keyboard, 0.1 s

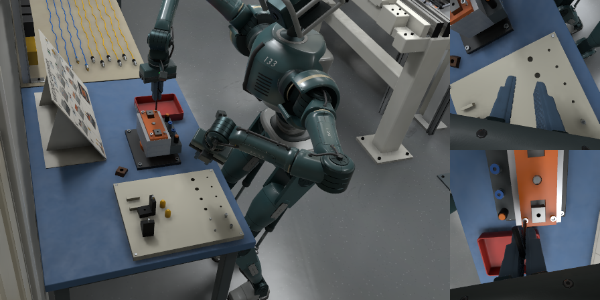R -95 995 1405, 1 100 0, -88 1 -48, 5. L 70 999 1122, -17 88 45, 91 31 -26, 24. Base. Camera 1155, 9 65 76, 99 -13 0

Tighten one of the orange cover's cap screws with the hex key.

R> q12 x5
